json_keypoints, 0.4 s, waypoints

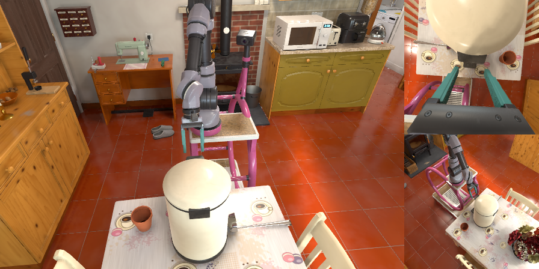R 582 -177 1142, 35 1 -94, 2 -100 0, 62. Camera 1368 -192 1793, -80 5 -59, 8 100 -2
{"arm": {"points": [540.3, -178.1, 1254.7, 581.0, -136.4, 1142.1, 582.6, -218.3, 1142.2]}}

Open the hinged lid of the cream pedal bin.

{"arm": {"points": [557.9, -177.0, 1198.0, 594.4, -148.0, 1084.2, 598.1, -201.7, 1084.4]}}
